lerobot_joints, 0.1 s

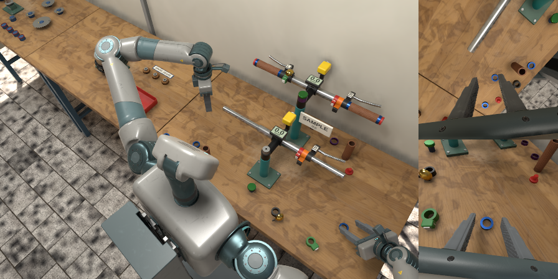R joints 98 86 -121 119 -61 36 -58, 479 -345 62, 28 65 -71, 92 -39 0, 55. L joints 132 66 -115 129 -69 91 22, 429 344 258, 0 0 -100, -61 -79 0, 44. Torso joints 714. Base. Camera -110 -372 1279, 34 47 -82, 73 -68 -9
{"right_j1.pos": 97.8, "right_j2.pos": 86.0, "right_j3.pos": -121.1, "right_j4.pos": 118.9, "right_j5.pos": -61.5, "right_j6.pos": 36.0, "right_j7.pos": -58.1, "right_grip.pos": 43, "left_j1.pos": 131.7, "left_j2.pos": 66.3, "left_j3.pos": -114.9, "left_j4.pos": 129.4, "left_j5.pos": -69.3, "left_j6.pos": 90.6, "left_j7.pos": 21.9, "left_grip.pos": 34, "t1.pos": 713.7, "forward.pos": 0.0, "left.pos": 0.0, "turn_left.pos": 0.0}

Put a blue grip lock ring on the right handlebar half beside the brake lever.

{"right_j1.pos": 94.2, "right_j2.pos": 82.8, "right_j3.pos": -122.4, "right_j4.pos": 117.6, "right_j5.pos": -61.2, "right_j6.pos": 30.9, "right_j7.pos": -59.7, "right_grip.pos": 43, "left_j1.pos": 131.7, "left_j2.pos": 66.3, "left_j3.pos": -114.9, "left_j4.pos": 129.3, "left_j5.pos": -69.3, "left_j6.pos": 90.6, "left_j7.pos": 21.9, "left_grip.pos": 34, "t1.pos": 713.7, "forward.pos": 0.0, "left.pos": 0.0, "turn_left.pos": 0.0}
